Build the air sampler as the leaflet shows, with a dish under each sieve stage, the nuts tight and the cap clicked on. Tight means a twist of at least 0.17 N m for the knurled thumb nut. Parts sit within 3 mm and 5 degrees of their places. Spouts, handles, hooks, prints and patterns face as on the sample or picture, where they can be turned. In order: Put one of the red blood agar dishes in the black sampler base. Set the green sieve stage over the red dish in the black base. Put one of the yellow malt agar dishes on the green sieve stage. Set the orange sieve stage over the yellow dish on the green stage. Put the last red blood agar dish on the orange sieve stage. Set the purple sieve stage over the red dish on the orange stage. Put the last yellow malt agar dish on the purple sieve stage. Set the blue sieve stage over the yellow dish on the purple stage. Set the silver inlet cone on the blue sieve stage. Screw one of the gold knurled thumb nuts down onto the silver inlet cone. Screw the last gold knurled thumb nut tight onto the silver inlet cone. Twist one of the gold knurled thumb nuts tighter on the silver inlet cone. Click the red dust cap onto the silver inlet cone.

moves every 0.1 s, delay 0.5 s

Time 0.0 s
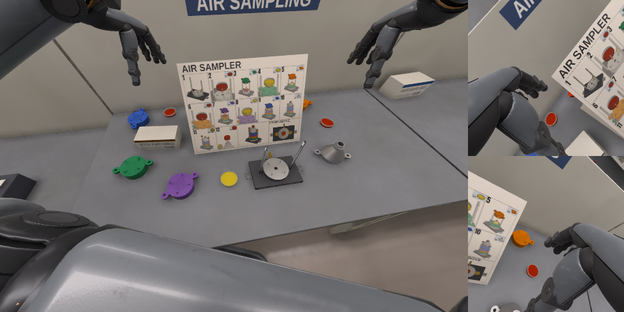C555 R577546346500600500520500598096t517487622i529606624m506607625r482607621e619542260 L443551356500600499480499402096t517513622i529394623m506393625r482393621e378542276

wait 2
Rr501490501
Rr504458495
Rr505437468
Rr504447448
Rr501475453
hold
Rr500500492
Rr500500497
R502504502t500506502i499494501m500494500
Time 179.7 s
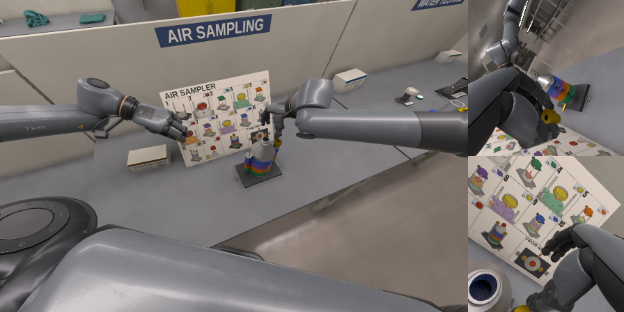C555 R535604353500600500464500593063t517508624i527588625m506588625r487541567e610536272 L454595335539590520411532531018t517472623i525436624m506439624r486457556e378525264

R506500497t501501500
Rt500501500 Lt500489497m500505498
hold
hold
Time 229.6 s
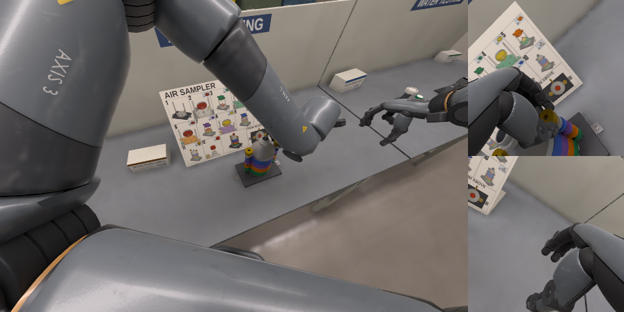C555 R607586333500600500483500599065t517506623i527588625m506588625r487541567e622525220 L538604338500600500525500403017t517471623i525438625m506437624r487460561e472502306

L499499501500512500500t504463483i498521491m500518491r500499499
hold
L500500501r500498499
Lt505463483
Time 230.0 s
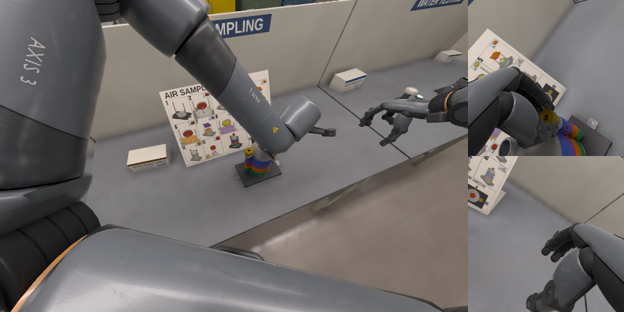C555 R607587333500600500483500599065t517506623i527588625m506588625r487541567e622525220 L538604338500600500487500401017t517471623i525438625m506437624r487459558e463500307

Lt505464484i498519492m500517492
Lt502482494i499509497m500508496
L499499501500498500500t500501500i500499500m500501500r500501500
Lm500499500
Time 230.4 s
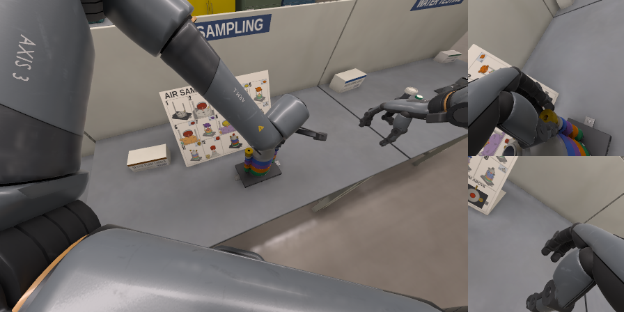C555 R607587333500600500483500599065t517506623i527588625m506588625r487541567e622525220 L538604338500600500472500404016t516471623i525438625m506437624r487458557e458500309

L500500500500497500500t500501500i500499500m500498500
L500500500500485500500t500501500i500498500m500498500e513499496
L500500500500468499500t500502500i500497500m500497500
L500500499500457500500t501506500i501490500m500493500r500501504e535505493
L501500499499453500500t501506500i501492500r500501505
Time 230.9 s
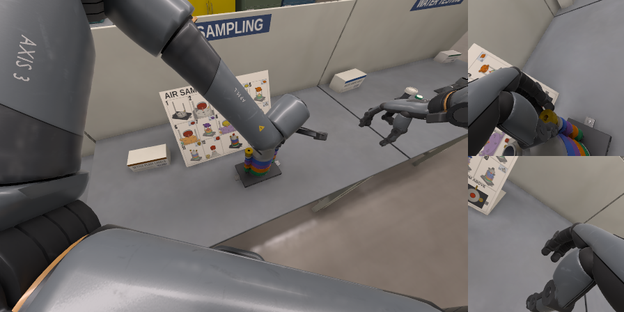C555 R607587333500600500483500599065t517506623i527588625m506588625r487541567e622525220 L538604338500600500473500404018t516472623i525438625m506437624r486457556e459500309

L501500498499465500500t501503500r500501505
L500501498500484501500i500499500r500501506
Lt500499500r500501505
L498500500500500500500r500500504
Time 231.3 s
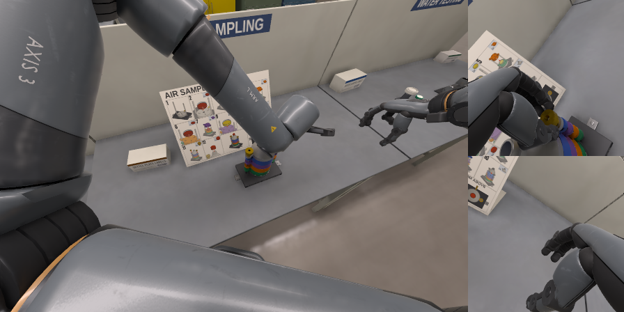C555 R607586333500600500483500599065t517506623i527588625m506588625r487541567e623525220 L538604338501600500497500400024t516475624i525435625m506434625r486458556e464500307

Lr500500502
Lt500497500i500504500m500503500
Lt500495500i499506500m500505500r500500501
Lt500495500i499506500m500505500
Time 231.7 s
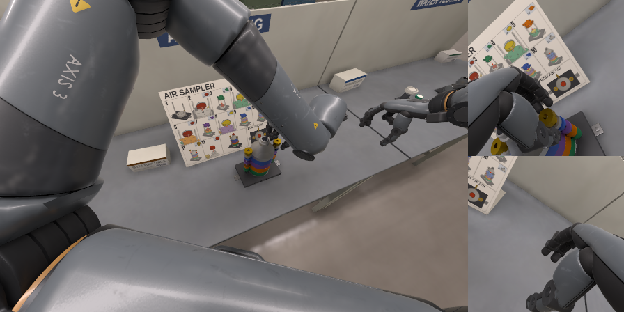C555 R607587333500600500483500599065t517506623i527588625m506588625r487541567e622525220 L538604338500600500545500411035t517479624i526427625m506428625r487459562e474503306

Lt500496500i499506500m500505500
Lt500496500i499506500m500505500
Lt500496500i500502500m500505500
Lt500501500i500503499m500501500
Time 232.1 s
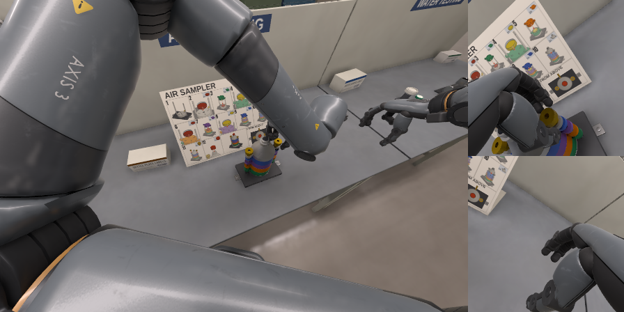C555 R607587333500600500483500599065t517506623i527588625m506588625r487541567e622525220 L538604338500600500545500411034t517478624i526428625m506429625r487460566e475503306

Lt501486496i499510497m500506497r500500499
Lt503473490i499516494m500512494r500500497
Lt503471489i499517494m500514494
L500499499500502500500r500500497
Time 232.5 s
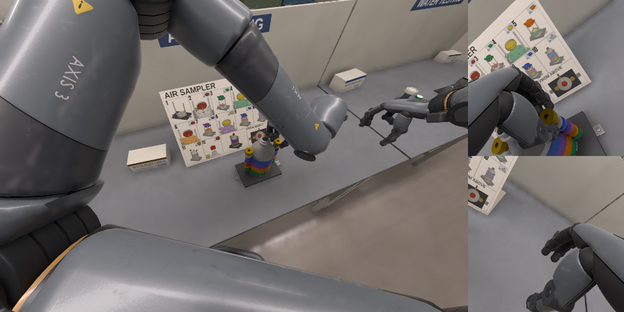C555 R607587333500600500483500599065t517506623i527588625m506588625r487541567e622525220 L538604338500600500545500411022t517473624i525435625m506435625r487460567e475503306

L500499500500510500500t503471489i499518494m500514494r500500497e495495499
L500499500500519500500t503471488m500515493r500500497
L500499500500524500500t503468487i498519493m500516493r500500497
L500499500500525500500t504467486r500500497
L500499500500525500500e481493501
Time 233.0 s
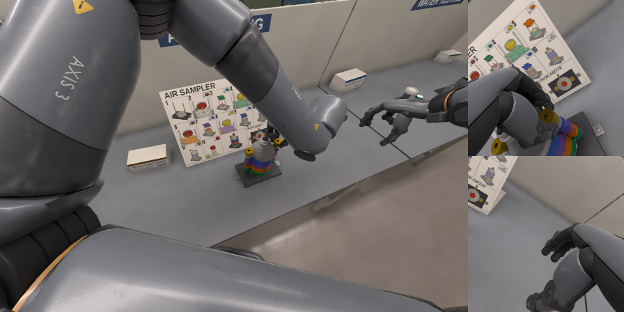C555 R607587333500600500483500599065t517506623i527588625m506588625r487541567e622525220 L538604338500600500545500411017t517470623i525437625m506437624r487459564e474503306

L500499500500525500500t504466485i498519492m500516492r500499497
L500499500500525500500t504464483i498520492m500517492
L500499500500523499500
L499499500500514499500t504464483r500499499
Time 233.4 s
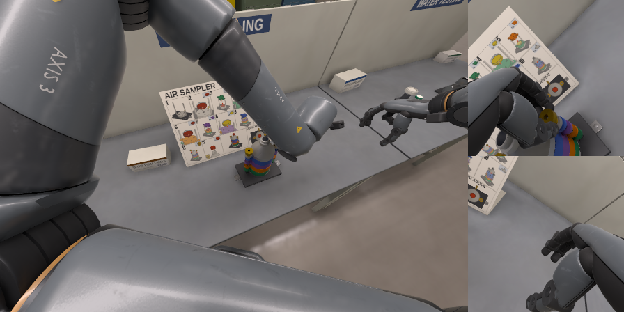C555 R607587333500600500483500599065t517506623i527588625m506588625r487541567e622525220 L538604338500600500518500402017t517471623i525438625m506437624r487459561e470501306

L499499501500505500500
L500499501
Le502497498
hold
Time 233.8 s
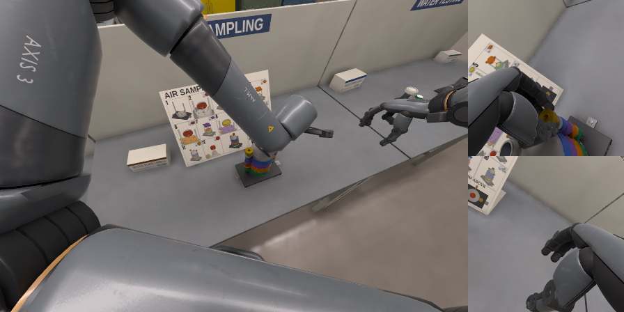C555 R607586333500600500483500599065t517506623i527588625m506588625r487541567e622525220 L538604338499600500480500402016t517470623i525438625m506437624r487459557e462499308

hold
L500499501500499500500t503472489i499516494m500513494
L500499501500498500500t501490497i500505498m500505498
L500499501500497500500t500501500i500499500m500499500
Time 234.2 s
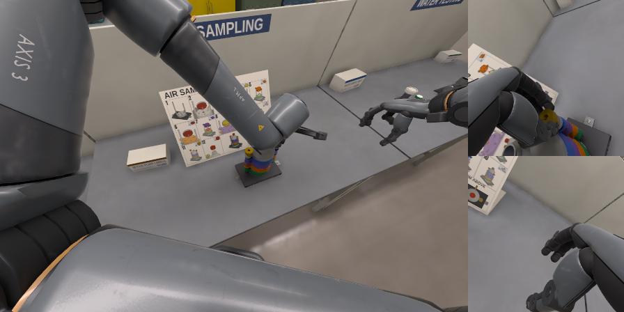C555 R607587333500600500483500599065t517506623i527588625m506588625r487541567e622525221 L538604338500600500472500404016t517470623i525438625m506437624r486458557e458500309

L500499501500494500500t500501500i500498500
L500499500500479500500t500501500i500498500m500498500
L500500500500462500500i500497500m500497500e531503494
L500501499500454500500t500503500i501494500m500494500r500501502
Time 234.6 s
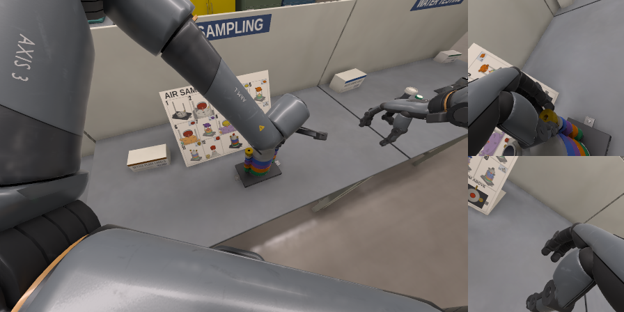C555 R607587333500600500483500599065t517506623i527588625m506588625r487541567e622525220 L538604338500600500473500404017t517471623i525438625m506437624r486458557e459499308

L501501498500456500500t501506500i501492500m500493500r500501505
L500501498500472500500r500502506e521508496
Lt500503500i500497500r500501506
L498499500500498501500r500501505
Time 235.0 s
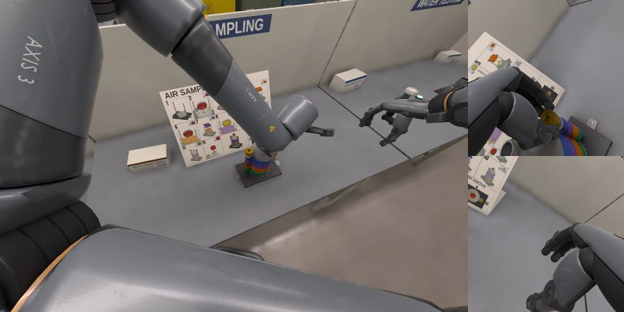C555 R607587333500600500483500599065t517506623i527588625m506588625r487541567e623525220 L538604338500600500495500400022t516474623i525436625m506435625r486458557e462499308

Lt500499500
Lt500499500r500500502
hold
Lt500495500i499506500m500505500r500500501
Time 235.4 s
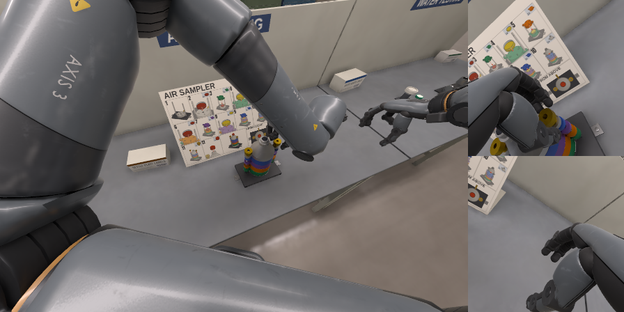C555 R607587333500600500483500599065t517506623i527588625m506588625r487541567e622525220 L538604338500600500545500411035t517479623i526428625m506428625r487459562e474503306

hold
Li499506500m500505500
Lt500496500i499506500m500505500
Lt500496500i499506500m500505500
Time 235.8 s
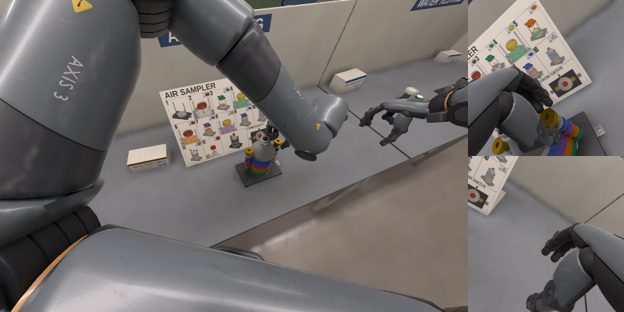C555 R607586333500600500483500599065t517506623i527588625m506588625r487541567e622525220 L538604338500600500545500411035t517479623i526428625m506428625r487460566e475503305

Li500501500m500505500
Lt500496499i500505499m500502499
Lt502481494i499512496m500508496r500500498
Lt503472490i499517494m500513494r500500497
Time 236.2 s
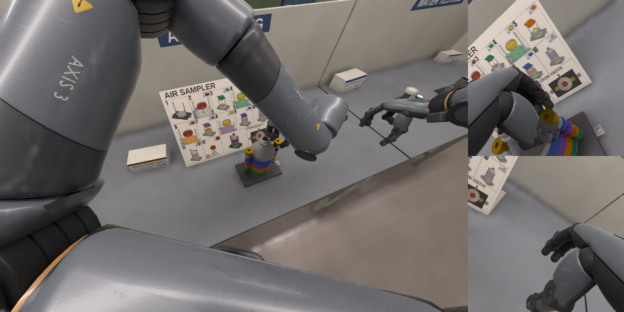C555 R607586333500600500483500599065t517506623i527588625m506588625r487541567e622525220 L538604338500600500545500411025t517474623i525434625m506433625r487460567e475503305

Lt503474490
L500500499500505500500t503473490i499517494m500514494r500500497
L500500500500515500500t503470488i499518493m500515493r500500497
L500500500500522500500t503468487i498520493m500516493
L499500500500525500500t504466485i498520492m500517492r500500497
L499500500500525500500t504465484i498521492e481492502
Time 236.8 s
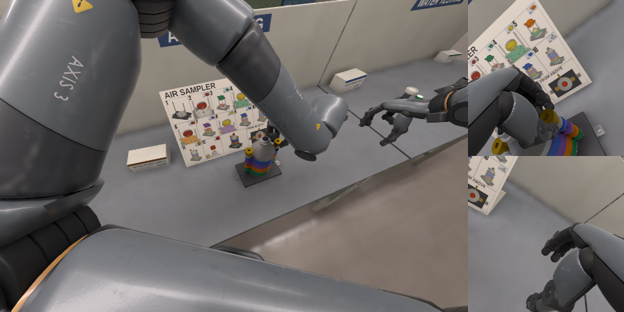C555 R607587333500600500483500599065t517506623i527588625m506588625r487541567e622525220 L538604338500600500545500411018t517471623i525437625m506437624r487460565e475503305

L500500500500525500500t504464483m500517492r500500497
L500500500500525500500r500499498
L499499501500525500500r500499498
L499500501500520500500e483498502
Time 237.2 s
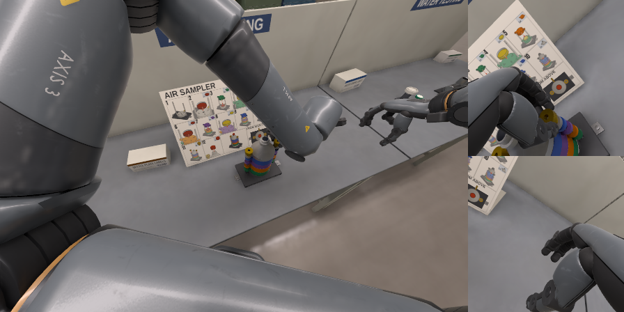C555 R607586333500600500483500599065t517506623i527588625m506588625r487541567e622525220 L538604338500600500528500404017t517470623i525437625m506437624r487460562e471501306

L500500501500510500500
Lr500499499
R500500500
hold
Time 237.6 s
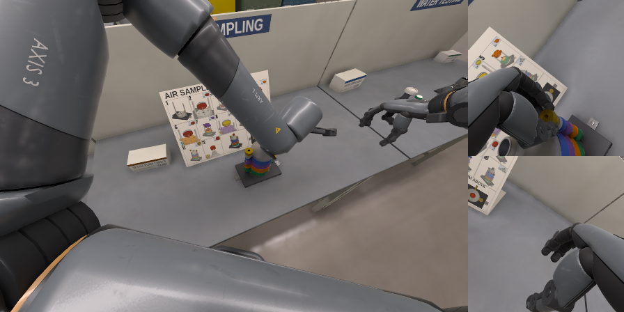C555 R607587333500600500483500599065t517506623i527588625m506588625r487541567e622525221 L538604338500600500490500400016t517470623i525438625m506437624r487460558e463500308

Lt502479493i499512496m500510496
L500500501500498500500t500498500i500501500m500501500
Lt500501500i500499500m500499500r500501500
L500500501500498500500t500501500i500498500m500498500
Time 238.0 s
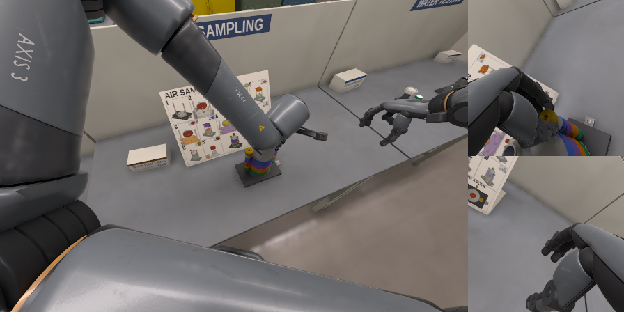C555 R607587333500600500483500599065t517506623i527588625m506588625r487541567e622525221 L538604338500600500472500404016t517470623i525438625m506437624r487458557e459499308

L500500500500489499500t500501500i500498500m500498500
L500500500500471499500i500497500m500497500e523501495
L500500500499458500500t500506500i501492500m500492500r500500504
L501500499499453500500m500494500r500501505
L501500498500461500500r500500507e530510495
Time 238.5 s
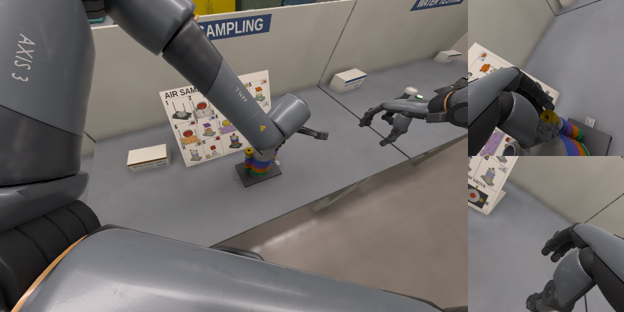C555 R607587333500600500483500599065t517506623i527588625m506588625r487541567e622525221 L538604338500600500474500404020t517473624i525437625m506436625r487458557e459499308

L500500498500480501500t500501500m500499500r500500506
hold
L498500500t500499500r500500503
hold
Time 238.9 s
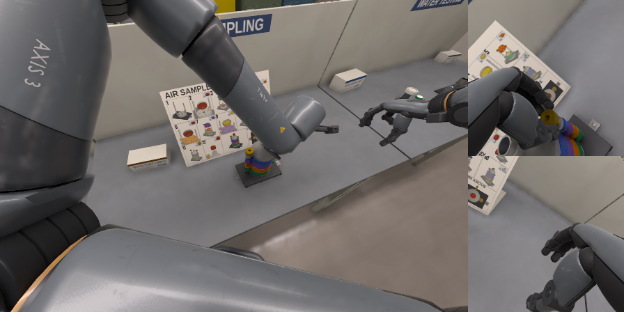C555 R607587333500600500483500599065t517506623i527588625m506588625r487541567e623525220 L538604339501600500511500401026t517475624i525433625m506432625r487459557e468500307

hold
hold
L501500500
hold
